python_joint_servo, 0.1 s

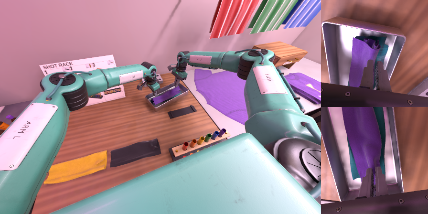R joints 92 44 -110 67 -70 73 -87, 703 -369 887, -5 18 -98, 97 26 0, 5. L joints 91 -10 -109 53 -76 65 -14, 661 -184 889, 5 -17 -98, 97 26 1, 6. Torso joints 632. Base. Camera 129 -29 1418, 60 -22 -77, -35 -94 0
right.servo_j([1.608, 0.772, -1.915, 1.173, -1.227, 1.273, -1.512])
right.gripper.move(0.005)
left.servo_j([1.582, -0.180, -1.908, 0.934, -1.322, 1.131, -0.236])
left.gripper.move(0.006)
torso.move(0.632)
base.move(0.000, 0.000, 0.000)

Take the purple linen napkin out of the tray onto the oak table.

right.servo_j([1.610, 0.771, -1.925, 1.171, -1.220, 1.267, -1.516])
right.gripper.move(0.008)
left.servo_j([1.579, -0.179, -1.909, 0.935, -1.324, 1.129, -0.235])
left.gripper.move(0.008)
torso.move(0.631)
